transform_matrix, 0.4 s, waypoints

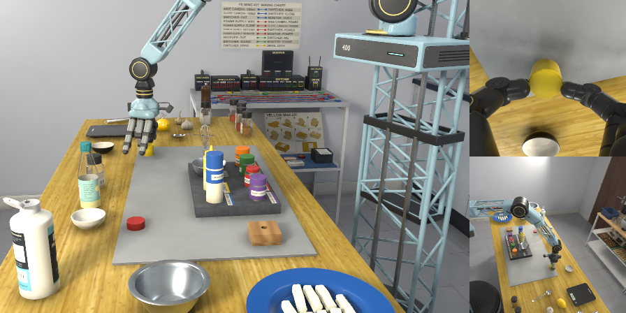R 691 -502 947, 0 1 -100, 64 77 1, 37, tips 0 -34 158, 30 122 160, 0 26 160, -30 122 160. Base. Camera 1219 1116 1455, -46 -83 -31, -88 48 2
matrix: -0.770 0.638 0.002 0.691 0.638 0.770 0.005 -0.502 0.002 0.005 -1.000 0.947; gripper: 0.037; thumb: 0.000 -0.034 0.158; index: 0.030 0.122 0.160; middle: 0.000 0.026 0.160; ring: -0.030 0.122 0.160
base: 0.000 0.000 0.000

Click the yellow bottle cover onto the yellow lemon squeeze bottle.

matrix: -0.770 0.638 0.002 0.691 0.638 0.770 0.005 -0.502 0.002 0.005 -1.000 0.949; gripper: 0.022; thumb: 0.000 -0.028 0.156; index: 0.030 0.115 0.165; middle: 0.000 0.018 0.157; ring: -0.030 0.115 0.165
